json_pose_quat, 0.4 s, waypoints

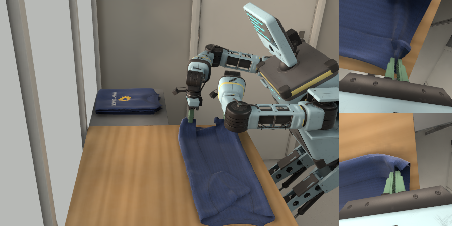R 542 -65 74, 4 0 -100, -1 -100 0, 4. L 371 -58 74, 3 1 -100, -1 -100 -1, 7. Base. Camera 803 1443 874, -9 -89 -45, -100 9 3
{"right": {"position": [0.542, -0.065, 0.074], "rotation": [0.001, 1.000, -0.007, 0.018], "gripper": 0.004}, "left": {"position": [0.371, -0.058, 0.074], "rotation": [0.006, -1.000, 0.006, -0.015], "gripper": 0.007}, "base": [0.000, 0.000, 0.000]}

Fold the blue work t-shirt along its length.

{"right": {"position": [0.542, -0.047, 0.119], "rotation": [0.001, 1.000, -0.007, -0.002], "gripper": 0.002}, "left": {"position": [0.371, -0.041, 0.121], "rotation": [0.002, -1.000, 0.005, -0.001]}}
